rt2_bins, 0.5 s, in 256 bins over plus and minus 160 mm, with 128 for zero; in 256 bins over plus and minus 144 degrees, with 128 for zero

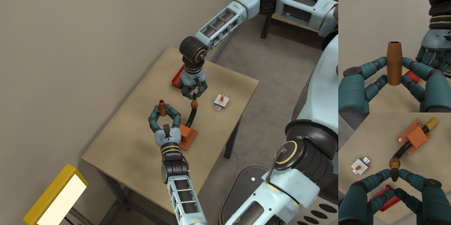R 470 -19 984, 0 0 -100, 66 75 0, 10, tips 19 -12 131, 19 14 131, -19 7 129, -19 -7 128. L 499 141 1047, 64 -77 0, -77 -64 0, 19, tips 19 17 130, 19 -18 131, -19 -18 131, -19 17 130. Base. Camera 162 584 1904, 31 -44 -84, -86 -50 -6

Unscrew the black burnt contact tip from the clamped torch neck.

0 122 125 128 128 128 104 214 128 125 128 128 131 128 128 134 130 128 121 130 128 128 128 128 128 128 245 128 128 128 128 128 128 128 128 128 128 128 128 128 128 128
